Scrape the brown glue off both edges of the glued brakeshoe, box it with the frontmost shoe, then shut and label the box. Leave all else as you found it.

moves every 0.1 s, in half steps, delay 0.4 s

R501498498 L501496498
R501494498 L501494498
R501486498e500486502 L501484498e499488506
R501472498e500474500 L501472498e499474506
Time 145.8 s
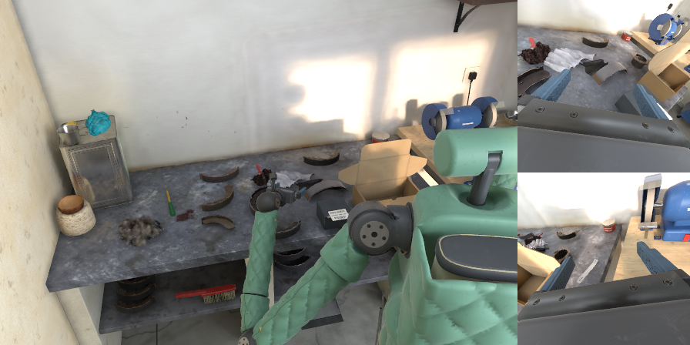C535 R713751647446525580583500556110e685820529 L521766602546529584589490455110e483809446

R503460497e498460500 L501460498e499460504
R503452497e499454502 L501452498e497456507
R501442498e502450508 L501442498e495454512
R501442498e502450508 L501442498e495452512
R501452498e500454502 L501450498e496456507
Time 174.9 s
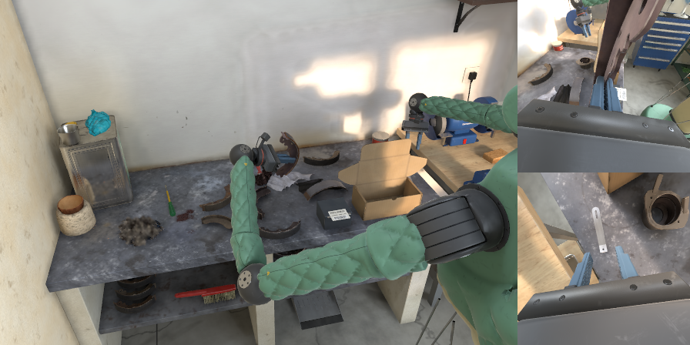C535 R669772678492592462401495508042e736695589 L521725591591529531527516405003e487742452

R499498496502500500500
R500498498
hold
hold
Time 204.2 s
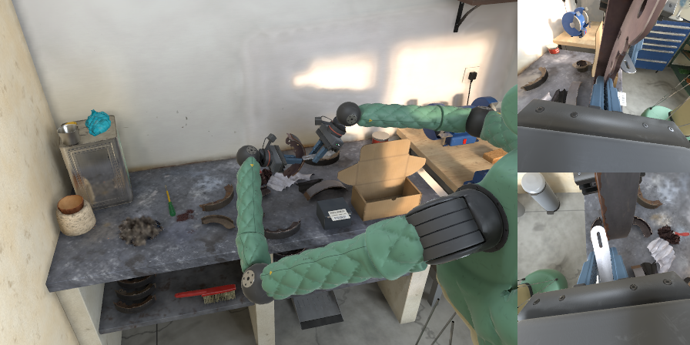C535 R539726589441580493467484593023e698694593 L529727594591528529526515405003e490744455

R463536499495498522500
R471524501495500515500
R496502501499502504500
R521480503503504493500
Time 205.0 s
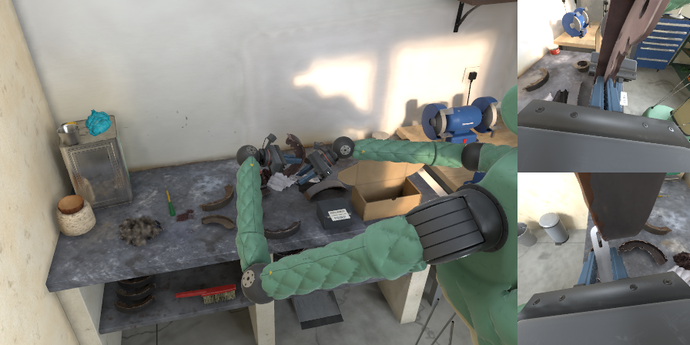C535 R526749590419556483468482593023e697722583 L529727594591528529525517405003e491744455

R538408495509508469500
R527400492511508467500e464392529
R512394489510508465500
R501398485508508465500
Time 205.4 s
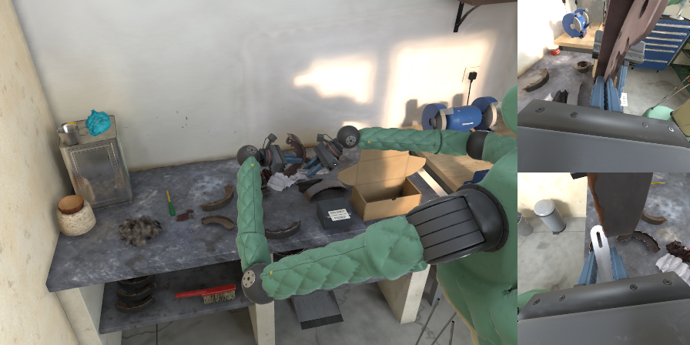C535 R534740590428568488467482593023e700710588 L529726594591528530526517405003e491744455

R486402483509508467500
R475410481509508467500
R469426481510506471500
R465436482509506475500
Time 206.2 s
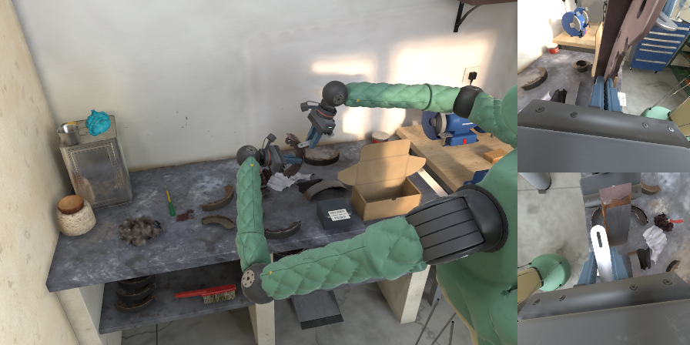C535 R535706585463593501467486594023e679669594 L529727594592528529526515405003e490744455

hold
hold
R514508505499500506500
R525518510499498513500
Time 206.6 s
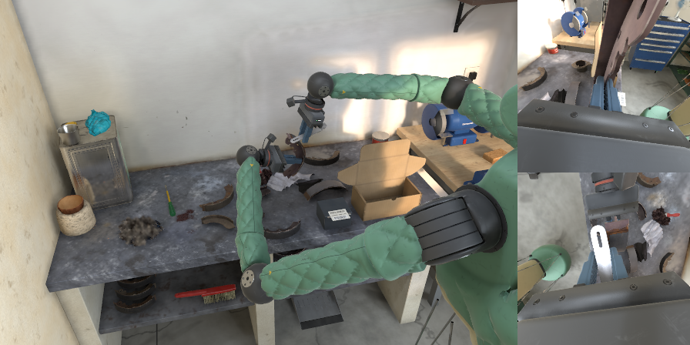C535 R529698582476597505468487594023e668660591 L529727594592528529525515404003e490744456

R532528515496498517500
R530524513495500515500
R512506505499502504500
R488480493504502493500
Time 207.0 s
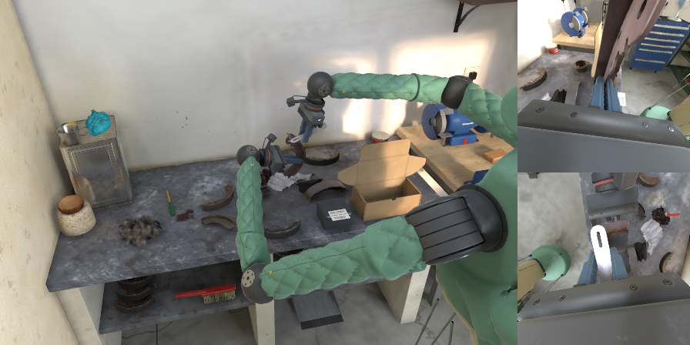C535 R529698582475597505468487594023e668661592 L529727594592528529525515404003e490744456

R470464485506504484500
R470468485505504485500
R495488495501502498500
R523510509498500511500
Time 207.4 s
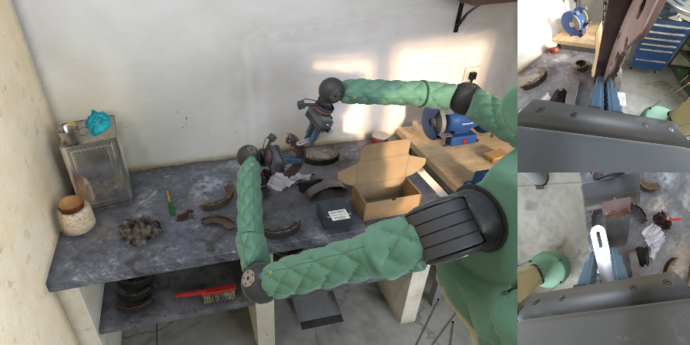C535 R534703585467594502468486594023e677667594 L529727594592528529526514404003e490744455

R544532520496498519500
R547544524495498522500
R542558523492498527500
R534572521493496530500
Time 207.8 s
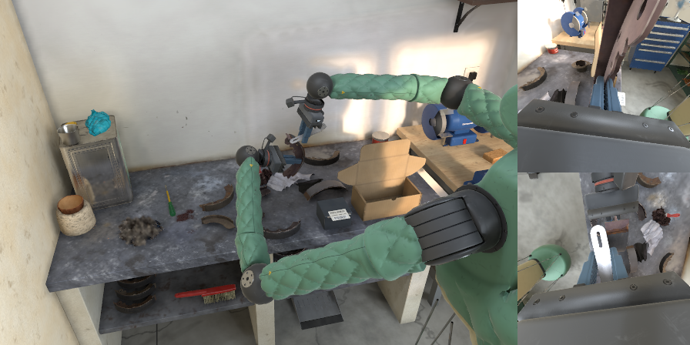C535 R528698582475597505468487594023e668661592 L528727593592528529525515404003e490744456

R525584517491496533500
R514592517492496535500
R502598516490496535500
R489594513492496535500
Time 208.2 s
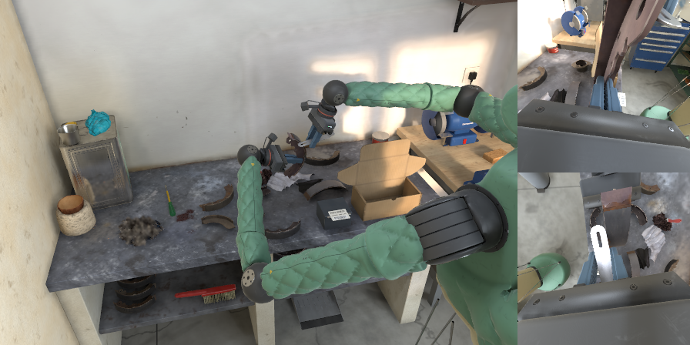C535 R537707586461592501468486593024e684673595 L530727594591528529526514404003e490744456

R473588508492496535500
R464580504491498533500
R459564501493498530500
R457552500494498526500
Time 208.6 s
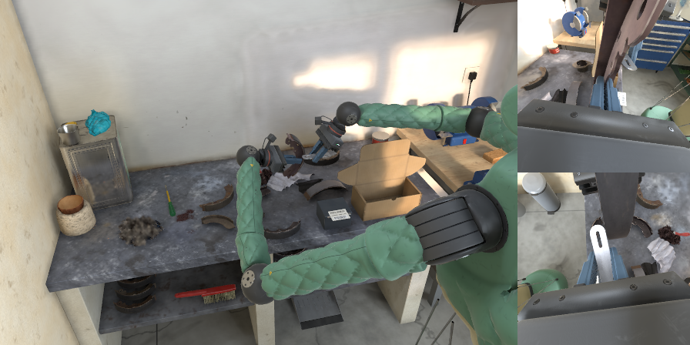C535 R539726589441580493467484593023e698694593 L529727594591528530526515405003e490744455

R461536499495498522500
R471524499495500515500
R498500500499502504500
R524480505503504493500
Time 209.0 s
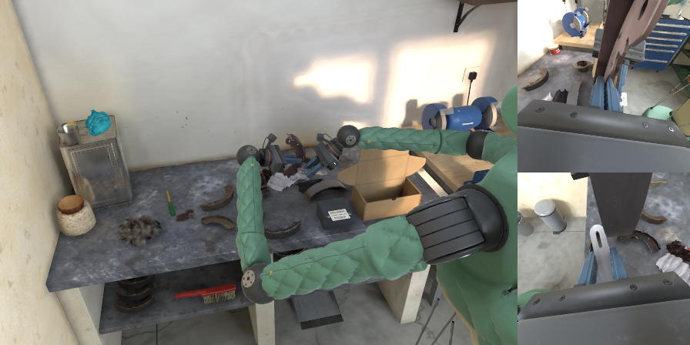C535 R533741590426566487468482593023e700714586 L529727594591528530526516405003e490744455

R536464506505504486500
R532464505503504487500e502458518
R511486502501502496500
R486512501498500509500
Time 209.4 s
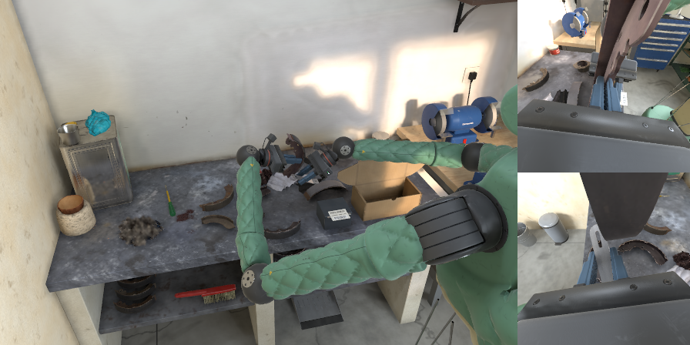C535 R526749590419556483468482593023e697722583 L529727594591528529525517405003e490744455

R469528499495500515500
R465526500496500517500
R477514499
hold
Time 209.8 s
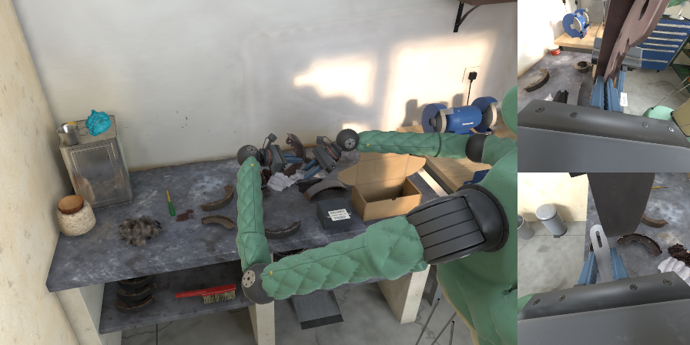C535 R531743590424563486468482593023e699715586 L529726594591528530526517405003e491744455

hold
R504494501499500502500
hold
hold
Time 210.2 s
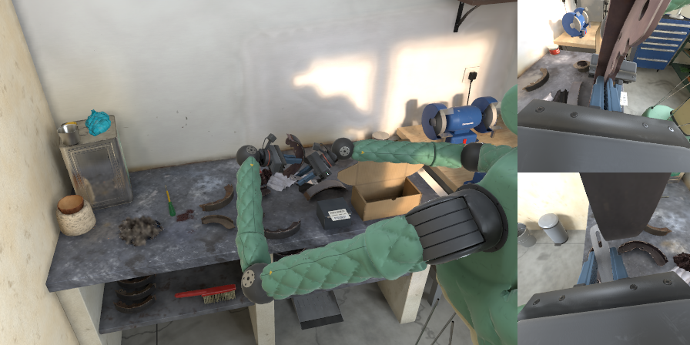C535 R525750590418555483468481593023e696723582 L529727594591528529525517405003e491744455

R515484505503504493500
R532472505503504487500
R545456506506504482500
R548446505505506478500
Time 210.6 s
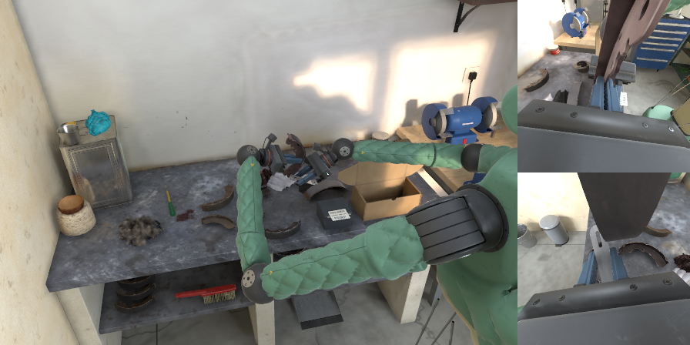C535 R525749589418554482468481593023e696723582 L529726594591528529525517405003e491744455

R550432503506506474500
R546422501508506471500
R536410497509508469500
R527400494511508467500
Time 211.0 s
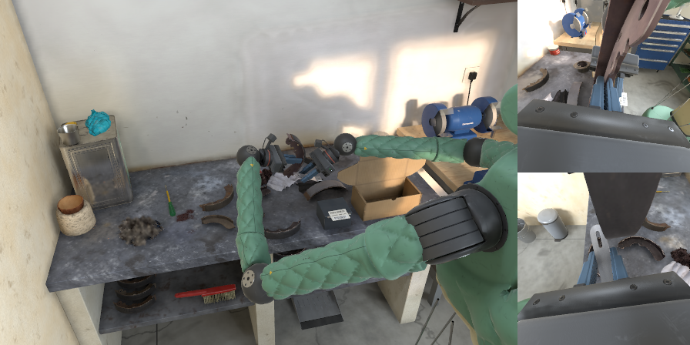C535 R529745590422561485468482593023e699717585 L529726594591528530526517405003e491744455

R514394489510508465500
R498398484510508465500
R484404483509508467500
R473408482509506469500
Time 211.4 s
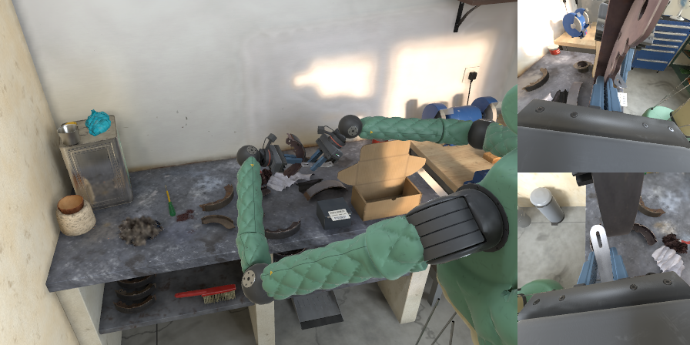C535 R538731590435576491467483593023e700700591 L529726594591528530526516405003e491744455

R469426481508506471500
R467438481509506475500
R470452485508506482500
R476462487505504486500
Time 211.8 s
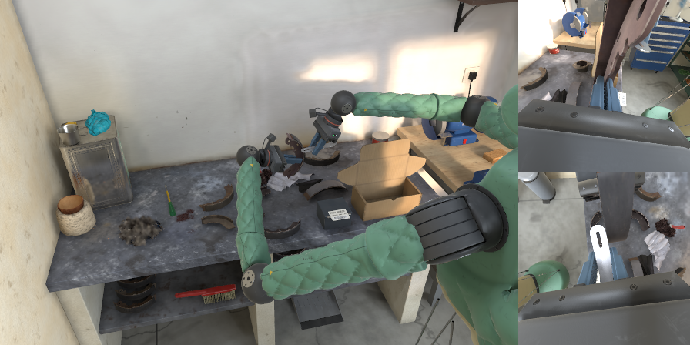C535 R538712587456590499467485593023e688678595 L529726594592528529526515405003e490744455

R488478493
R497488497501502498500
hold
hold
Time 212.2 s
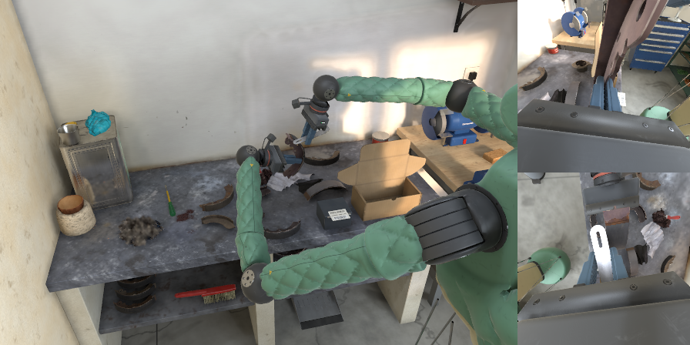C535 R531700583473596505468486594023e671663592 L529727594592528529525514404003e491744456

R523494494503502493500
R545490489505502486500
R569480498
R580476516
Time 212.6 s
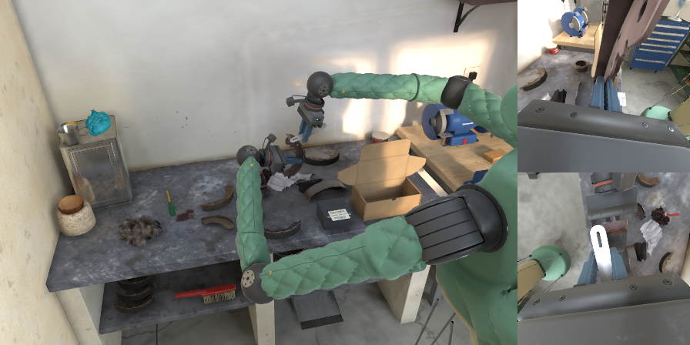C535 R529697582476597506468487594023e667660591 L529727594592528529525515404003e491744455

R581490547500494498500
R572512567498488499500
R558532581498484499500
R552540588498482500500
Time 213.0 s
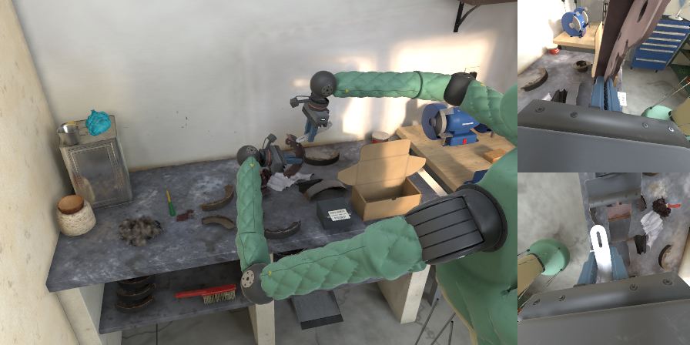C535 R536696582482598508468486594023e671657592 L529727593592528529525516405003e490744455

R549542587498480500500
R553542584498480500500
R558540581498482499500
R560542578498482499500
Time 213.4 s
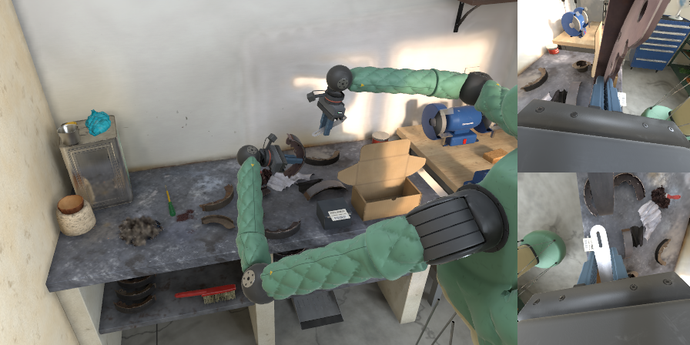C535 R551697594482598506461488591023e686660595 L529727594591528529525516405003e491744455

R561546576498480500500
R566552577500480500500
R567552573500480498500
R568552568498480499500
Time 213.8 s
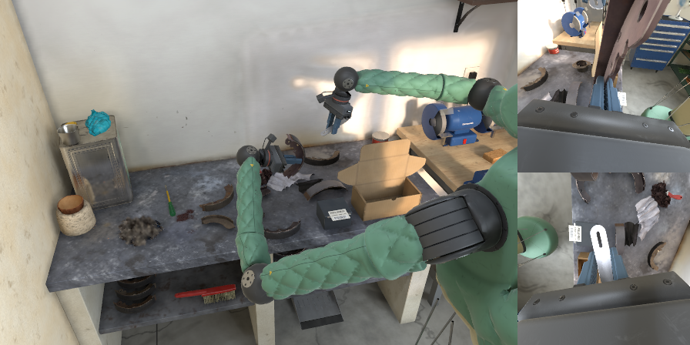C535 R561707613482598501449489585023e697666596 L529727594592528529525516405003e490744455

R571554565498480499500
R574556562498480499500
R576556558498480499500
R579558555498480499500
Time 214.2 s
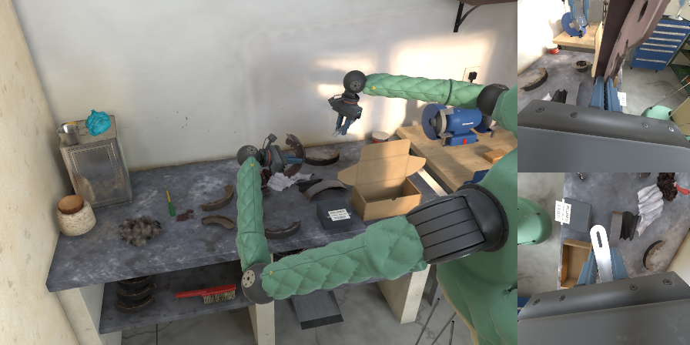C535 R574718629483598497437491577023e706672596 L529727594592528529525516405003e490744455

R582560550498480499500
R581558547500480498500
R582562542500480498500
R583562538500480498500
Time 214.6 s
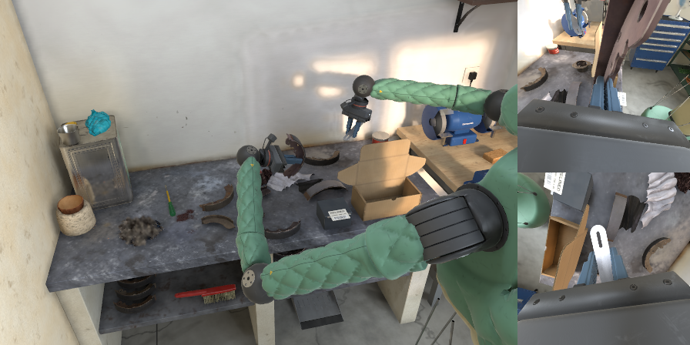C535 R588730642484598493426493567023e714678596 L529727594592528529525516405003e490744455

R586564535498480499500e513524495
R587564531498480499500
R587562529500482498500
R588566524500482498500
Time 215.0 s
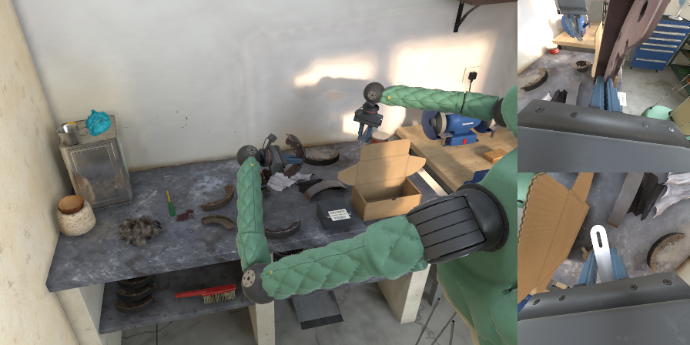C535 R604743653487599489417495556023e722683594 L529727594592528529525516405003e490744455

R589564522498482499500
R589564518498480499500
R592568515500482498500
R587568510500482498500
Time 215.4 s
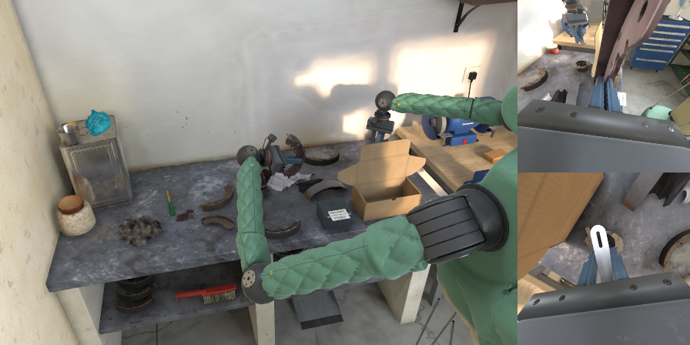C535 R622758660490598486410497543023e730687592 L529727594592528529525516405003e490744455

R587572504500486498500
R578576498500488498500
R571580489
R568586482
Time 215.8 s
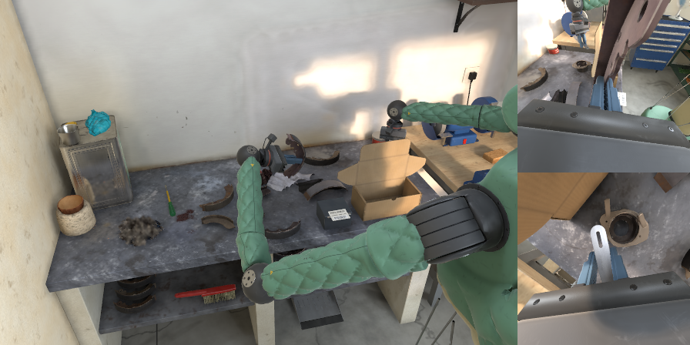C535 R638770664493598483405498532023e738692589 L529727594592528529525516405003e490744455

R557580480500498500500
R547572481
R528554487
R511536493
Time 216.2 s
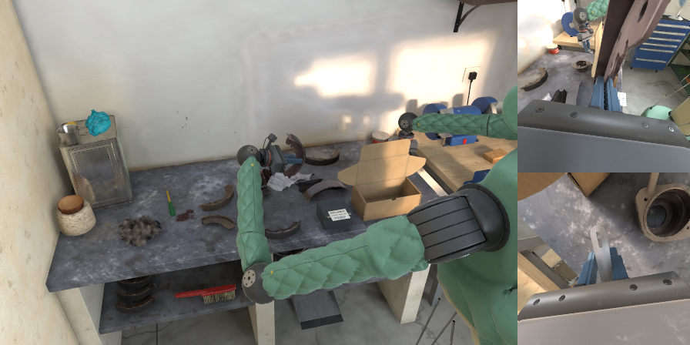C535 R657789664496598482403500522023e745698586 L529727594592528529525516405003e490744455

R500516498
hold
hold
hold
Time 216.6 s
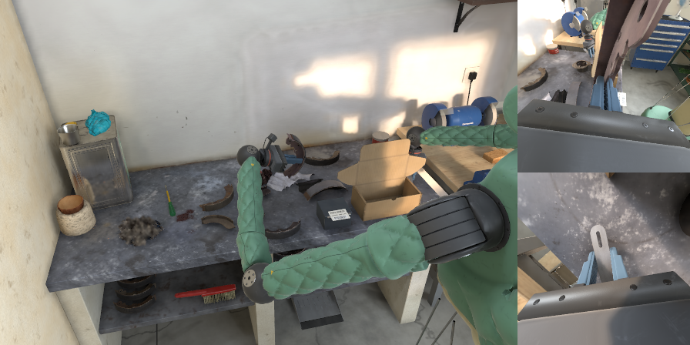C535 R667804661496598482402500521023e750705582 L529727594591528529525516405003e490744455

R501498498500500500515 L530488503490502502500
L559480506479502505500
L585472511471504507500
R500494498 L595468512466504506500
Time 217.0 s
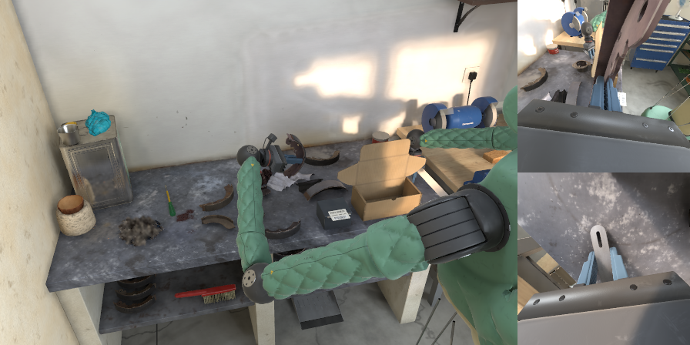C535 R667807661496598482402500522023e749706582 L529727594592528529525516405003e490744455

R500470498 L607464516463504507500
R500440498 L607466516463502509500
R501408498 L607468516465502508500
R501392498500500502500 L607470516465500506500
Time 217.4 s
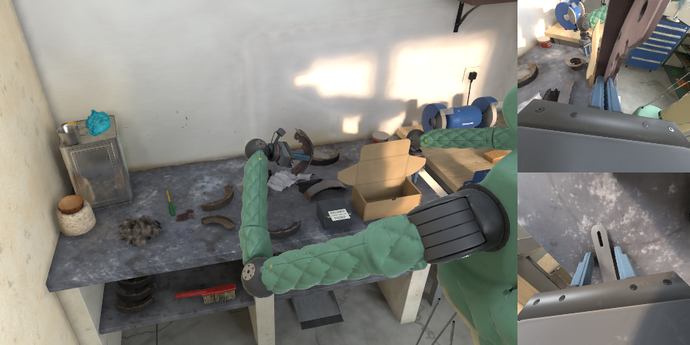C535 R667807661496598482402500522038e749706582 L539724595591534524524504403003e490741460

R505384503501502506500e514456507 L605470516465498506500
R503384505502502510497 L605472518467498508500
R504384509505500511500 L606474520467498508500
R501388506505500513500 L604476523467496508500e556478589
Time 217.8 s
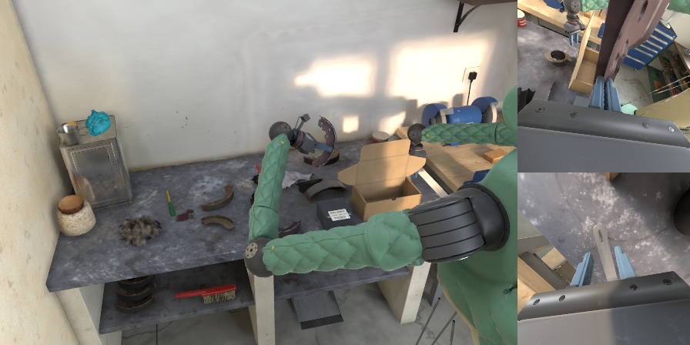C535 R666797661496598482402500521038e752701582 L561718599589544511522479405003e492735474

R500388500508500515500 L602478523469494509500
R498386492510500516500 L602480523469494509500
R494386483514498515500 L602480523470494511500
R492386473516498515500 L605482524470492511500
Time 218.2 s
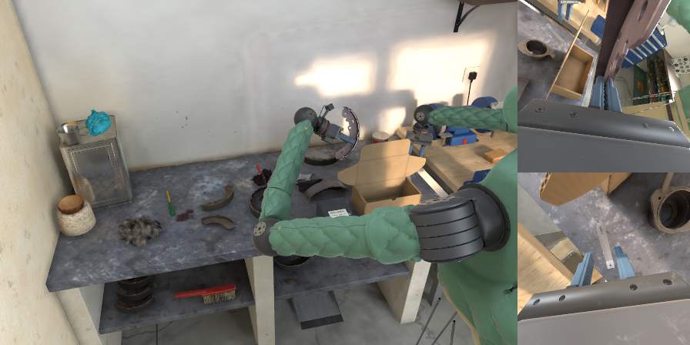C535 R668773663490598484403494522035e761691581 L584713604586550500525457413003e499729490

R487388464520498514500 L605484526470492511500
R485398456522496513500e537474481 L601488527468492512500
R482400449524496515500e538474479 L602490529468492514500
R481402445526496514500e538478477 L597490528470492513500
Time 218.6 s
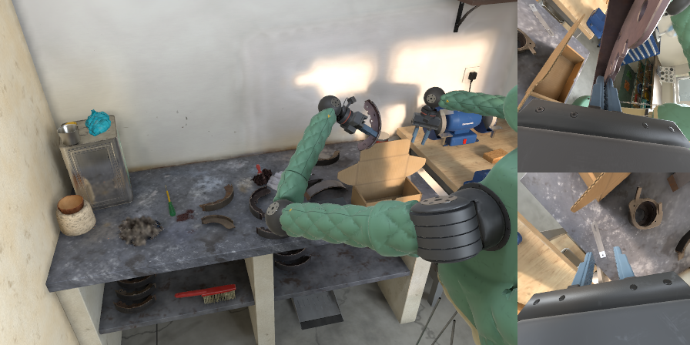C535 R667751662480598491404482521035e770684578 L606710609583555491532440427003e510723506

R478406435526496514500e537484475 L582490524474492512500
R475408430528496514500e535482475 L563490516481494509500
R474414426529496511500 L532492507491496504500
R472420424529496511500
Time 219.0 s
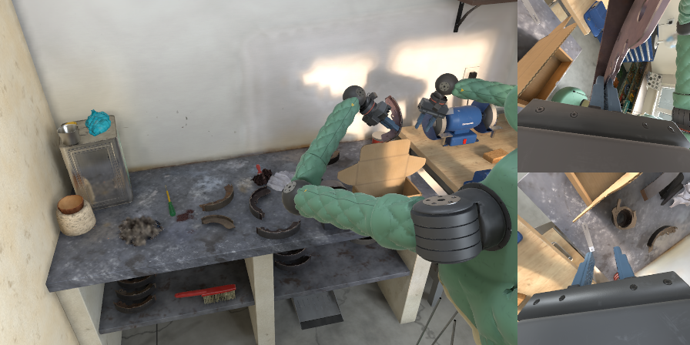C535 R665729654470595506406469515035e782677572 L628709616578560481542428445003e524716522

R469422421530494513500
R471428423528494514500
R478442433523496511500
R486456450518498508500
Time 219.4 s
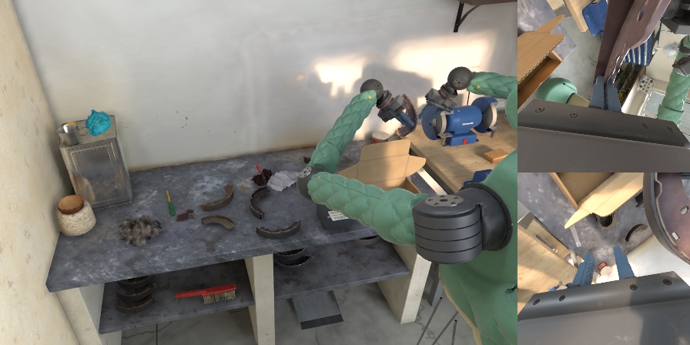C535 R661711641461589524409459505035e792672565 L642708620575562475549424458003e535711530

R491474471
hold
hold
hold
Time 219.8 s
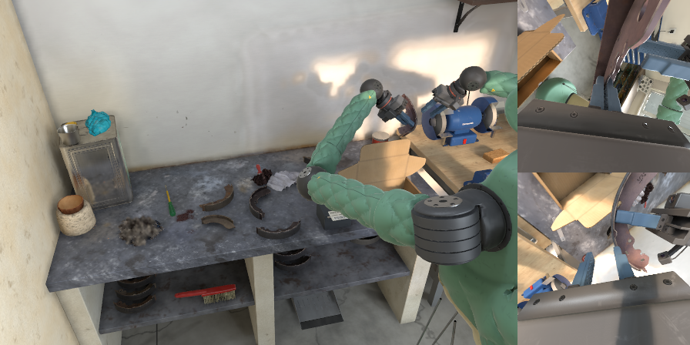C535 R656698627453580538413452494035e799669559 L641708620575562476549424458003e535711531

hold
hold
R499496494 L497494495
R496496493 L496496493
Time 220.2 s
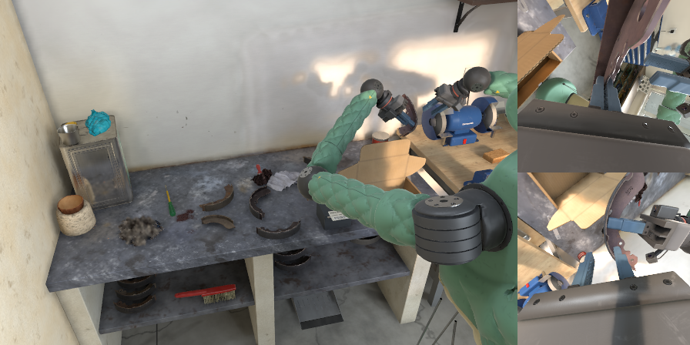C535 R655694622451576543414450491035e799669558 L642708620575562476549424458003e535710531

R495496495
hold
hold
R499496496
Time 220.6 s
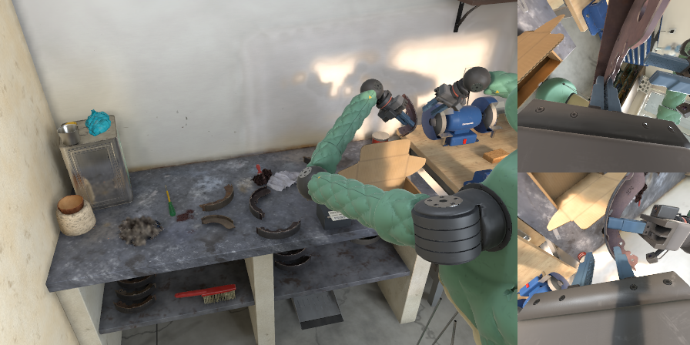C535 R654694622451576542414450491035e800669558 L641708620575562476549424458003e535711530

R495500497
R485514506502498500500 L497494497
R472530513 L497494497
R465540519501498498500
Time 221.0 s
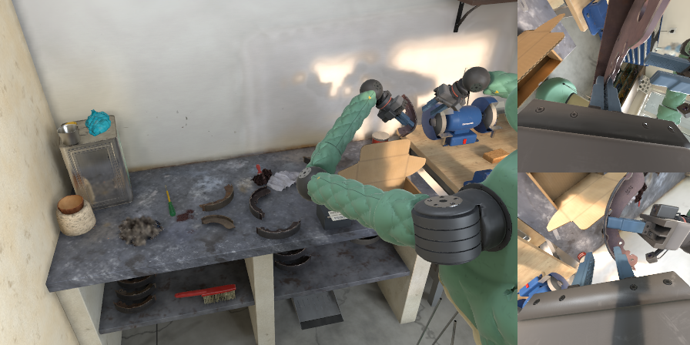C535 R654694622451576542414450491035e799669558 L641708620575562476549424458003e534711530

R467540518501498498500
R475530516
R483520508e477508518
R492506502
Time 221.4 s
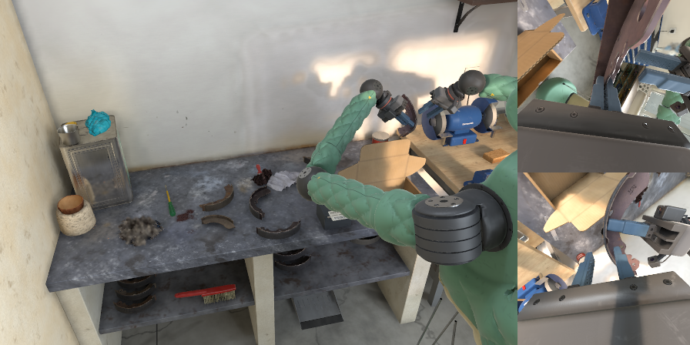C535 R652697624451576542414450489035e797671560 L641708620575562476549424458003e534711530

hold
hold
R497498497500500500465
hold
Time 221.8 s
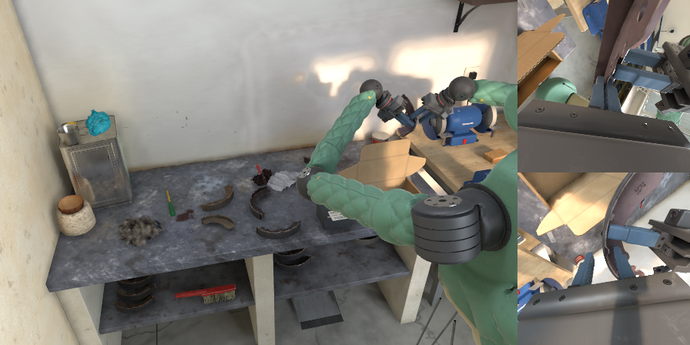C535 R646705628451576542414451489035e792673564 L641708620575562476549424458003e534711530

hold
hold
hold
hold
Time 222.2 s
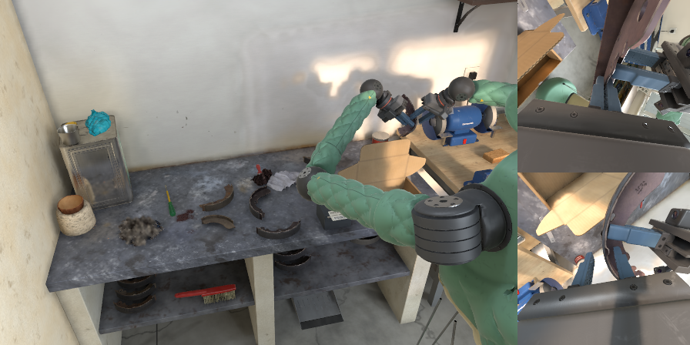C535 R646705628451576542414451488035e792673564 L641708620575562476549424458003e534711530

hold
hold
L497496497
hold
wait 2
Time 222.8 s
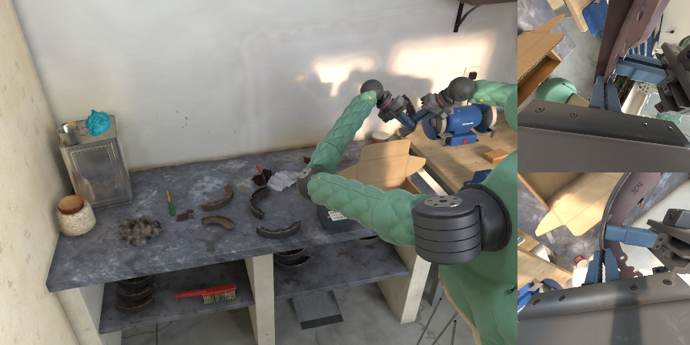C535 R645705628451576542414450489007e792673565 L642708620575562476549424458003e534711530

hold
L499494496
hold
hold
hold
L497496495500500500527
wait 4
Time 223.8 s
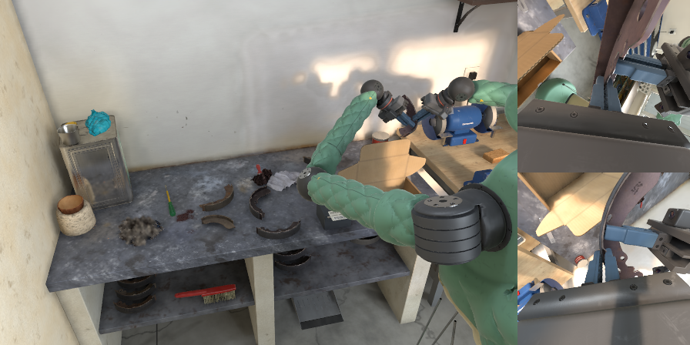C535 R646705628451576542414450489007e792673564 L642708620575562476549424458003e535711530

L486486501
L461466509
L440450514
L428446515502502501515
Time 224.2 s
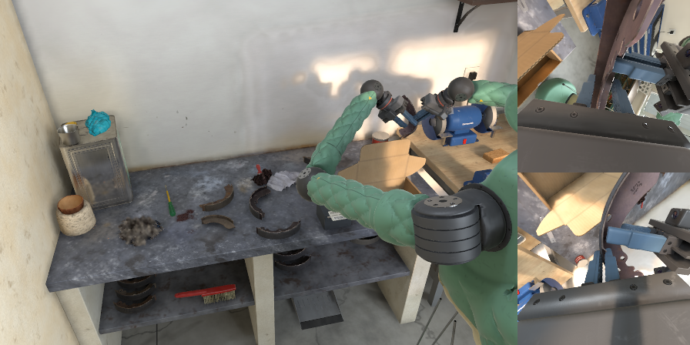C535 R646705628451576542413451489007e792673565 L642708620575562476549424458030e534711530

L420464501509504504500
L413494480518508508525
R500502484498506499500 L412524457527510510500
R500514467495514495500 L419544445531512511500
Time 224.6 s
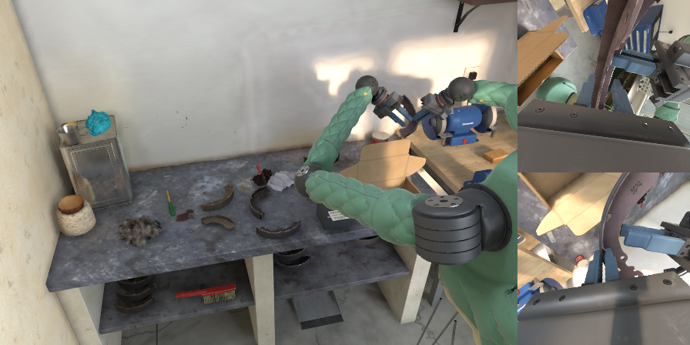C535 R646705628451576542413451489007e792673565 L637704621575562476549424458030e532708530

R502528448492522492500 L424554442533514511500
R501536436487530491500 L426558441535514510500
R501542434485534489500 L428556441535514508500
R499546436485534489500 L428556439534514506500
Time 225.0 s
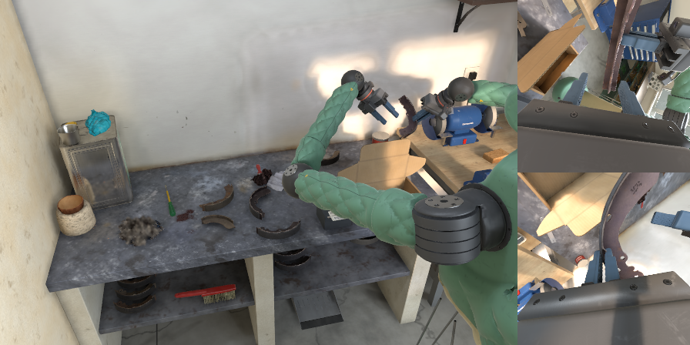C535 R646706627452577543413451490007e792673565 L618701619571568480550432447055e520705524

R496548441483534490500 L430554441536514504500
R496548448484534492500 L432554440535514502500e450548409
R493550452482534492500 L432554438536514497500
R492552457482534494500 L434554438536514496500
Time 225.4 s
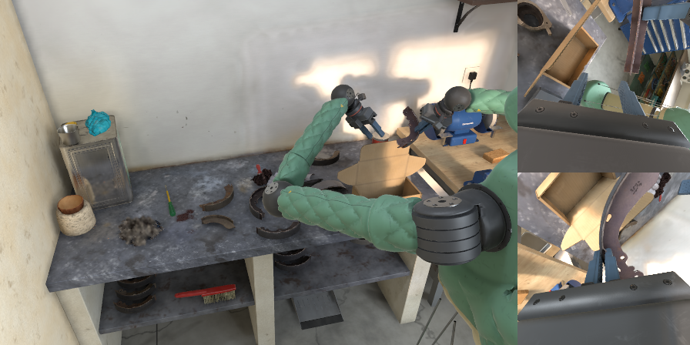C535 R646714616467583544410458512007e788675567 L602713607564576492548451427055e504711509

R487554462482534494500e447530529 L434552438536514496500
R484554469483534496500e449528527 L438550437534514494500
R483552479483534496500 L448542445529512493500
R484556483481534498500 L458534454523510492500
